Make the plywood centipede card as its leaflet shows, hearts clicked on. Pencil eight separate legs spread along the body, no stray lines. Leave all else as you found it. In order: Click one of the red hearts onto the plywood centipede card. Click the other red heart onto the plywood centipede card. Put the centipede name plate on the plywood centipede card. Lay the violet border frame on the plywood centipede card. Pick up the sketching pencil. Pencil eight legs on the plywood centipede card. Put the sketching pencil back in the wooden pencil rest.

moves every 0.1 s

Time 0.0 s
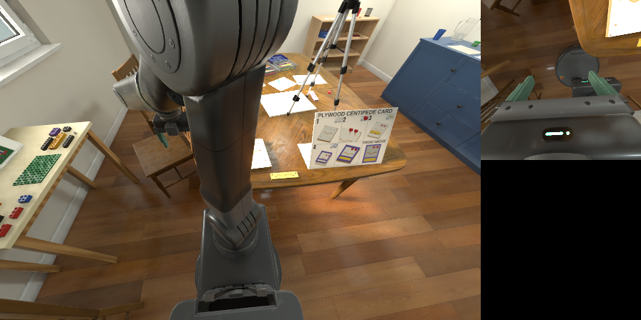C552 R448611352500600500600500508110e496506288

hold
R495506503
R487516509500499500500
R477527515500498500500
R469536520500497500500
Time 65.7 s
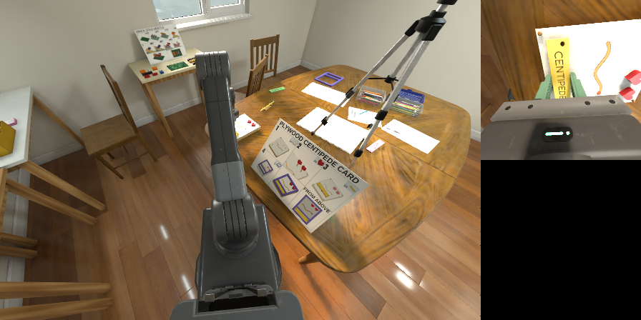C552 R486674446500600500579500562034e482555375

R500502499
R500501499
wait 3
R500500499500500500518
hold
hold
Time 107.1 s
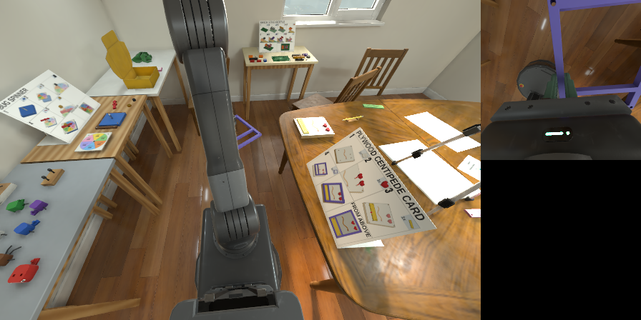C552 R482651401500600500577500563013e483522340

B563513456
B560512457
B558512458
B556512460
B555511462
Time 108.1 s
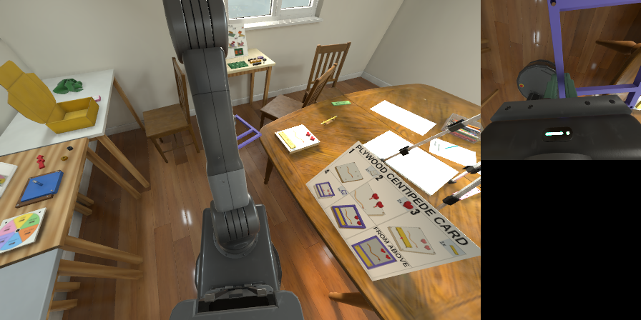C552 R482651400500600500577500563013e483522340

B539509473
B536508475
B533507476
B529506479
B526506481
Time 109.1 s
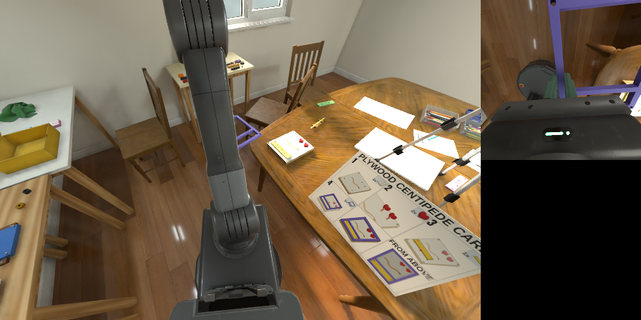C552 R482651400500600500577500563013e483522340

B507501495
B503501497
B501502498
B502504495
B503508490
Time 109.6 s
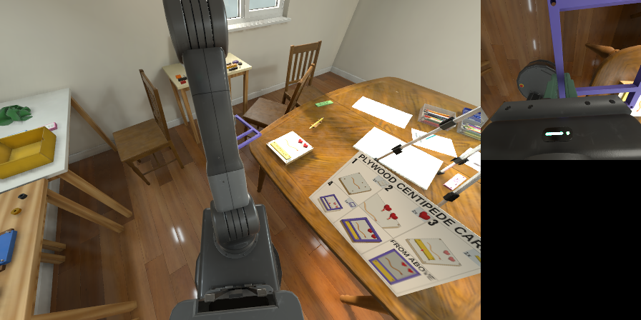C552 R482651401500600500577500563013e482521340

B505513485
B507517479
B509521473
B511525468
B512529464
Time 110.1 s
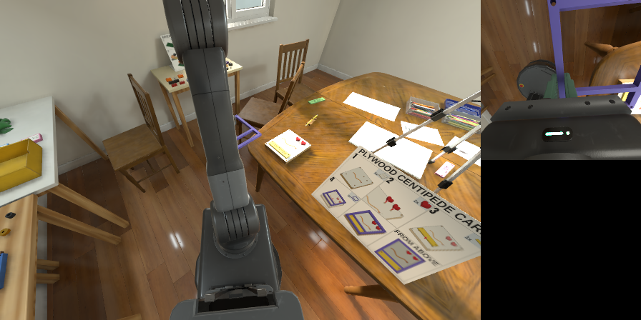C552 R482651401500600500577500563013e482522340

B514533459
B516536454
R500499500 B518540449
B520543445
B521546441
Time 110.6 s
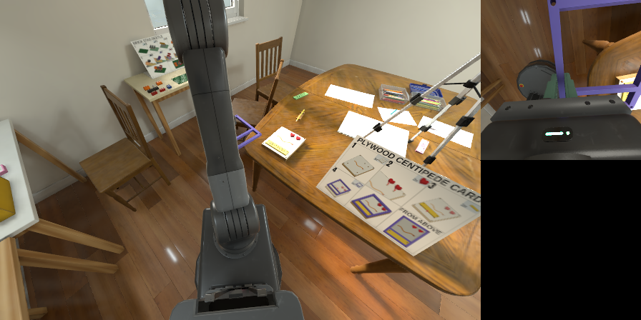C552 R482651401500600500577500563013e482522341

B522549437
B524552433
B526554430
B527556427
B528558425
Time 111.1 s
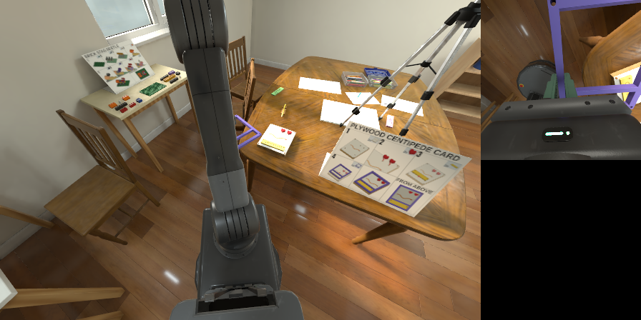C552 R482651401500600500577500563013e483522340

B529561422
B529562420
B530563418
B531564417
B532565416
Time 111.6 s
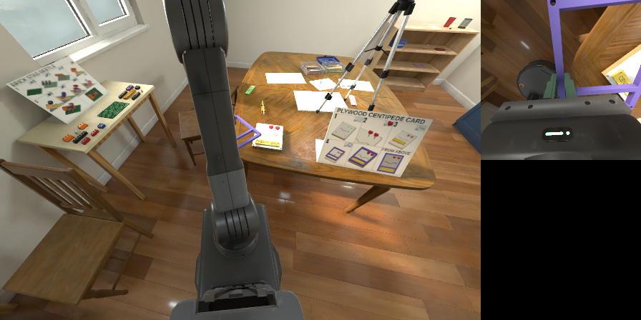C552 R482651401500600500577500563013e481522342

B532565416
B532566415
B532566415
B532565415
B531565416
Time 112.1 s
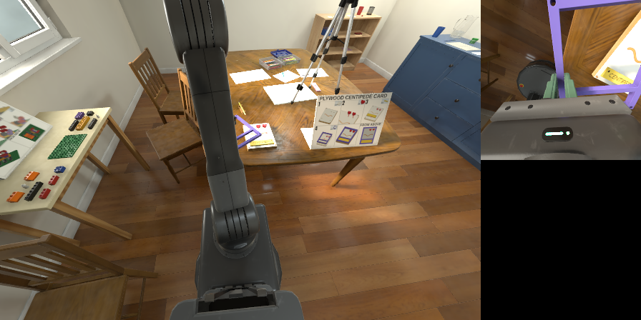C552 R483651401500600500577500563013e483522341

B531564417
B530563418
B529562420
B529560422
B528558425
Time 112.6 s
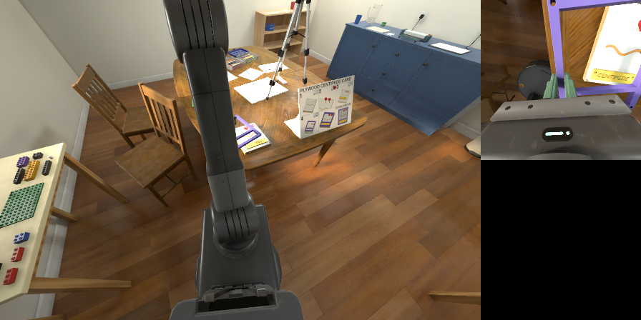C552 R483651401500600500577500563013e483522341

B527556427
B525554430
B524552434
B522549437
B521546441
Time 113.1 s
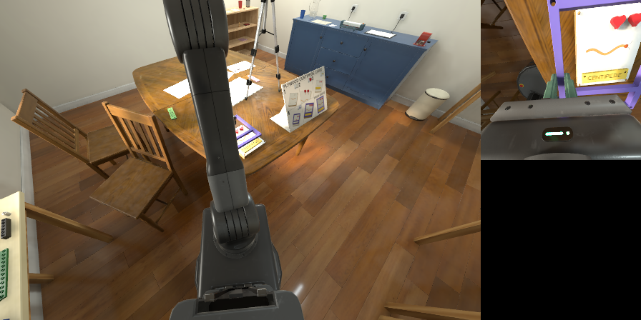C552 R483651401500600500577500563013e483522340

B520543445
B518540450
B516536454
B514532458
B512529463
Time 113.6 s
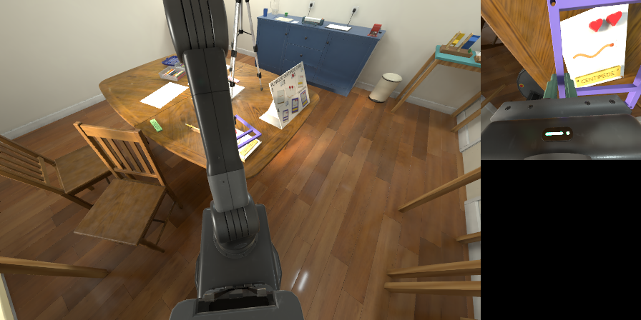C552 R483651401500600500577500563013e483522340

B510525469
B509521474
B507517479
B505512484
B503508490
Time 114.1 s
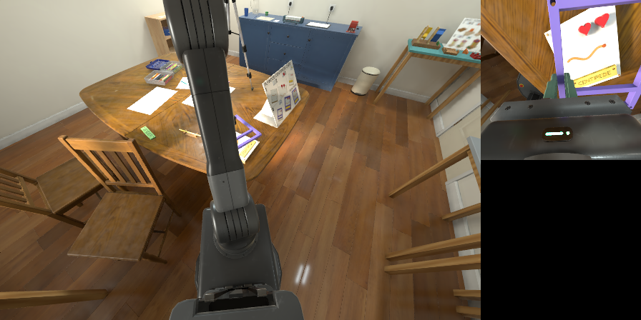C552 R483651401500600500577500563013e483522340

B502504495
hold
hold
hold
hold
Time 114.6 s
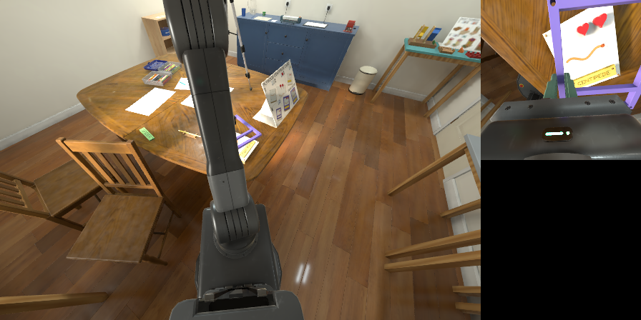C552 R482651401500600500577500563013e483522340

R504508496500493500500
R509519492500485500500
R512529489500480500500
R512534488501479499500
R509531491501485499500
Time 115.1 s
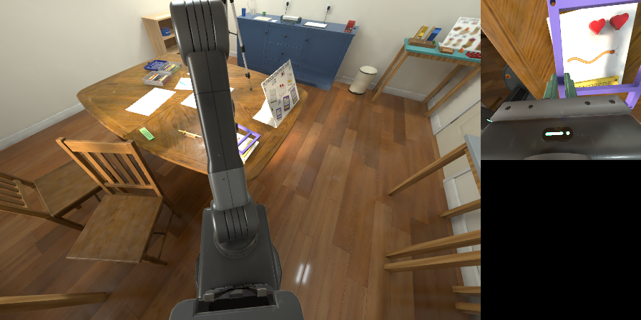C552 R487663397500600500557500582013e482526347

R505523495500492500500
R502514498500497500500
R501506499
R500502499
hold
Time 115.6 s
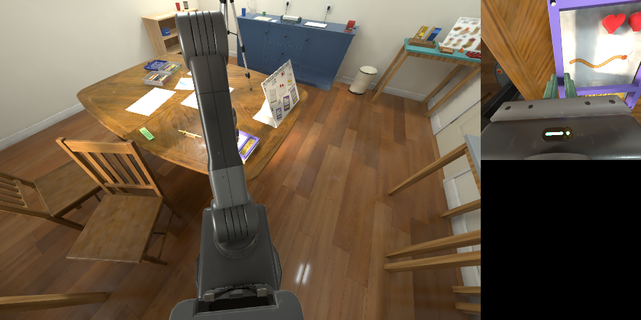C552 R488670396500600500551500586013e482530352

hold
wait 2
R500501501
R500503501
R500504500
R500503500
